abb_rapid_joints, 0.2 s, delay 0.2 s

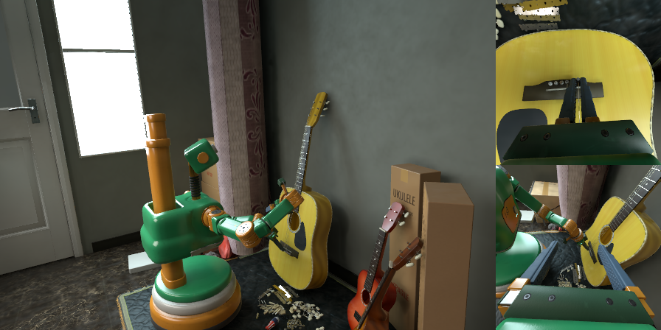R joints 94 89 -62 83 -32 96 -60, 321 -250 516, 26 86 -44, 96 -27 4, 80. L joints 45 -7 -56 72 6 -83 55, 477 -31 197, 56 -2 -83, 2 100 -1, 7. Torso joints 137. Camera -372 -1288 957, 47 86 -19, 87 -49 -7
T_ROB_R: MoveAbsJ [93.6,89.1,-61.7,83.1,-31.7,96.1,-60.2], vmax, fine, tool0;
T_ROB_R: g_MoveTo 80.0;
T_ROB_L: MoveAbsJ [45.0,-6.7,-56.4,72.3,6.1,-82.7,55.3], vmax, fine, tool0;
T_ROB_L: g_MoveTo 7.2;
Set_torso [136.5];

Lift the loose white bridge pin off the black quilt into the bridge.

T_ROB_L: MoveAbsJ [44.8,-6.8,-56.6,72.5,5.7,-82.7,55.5], vmax, fine, tool0;
T_ROB_L: g_MoveTo 22.2;
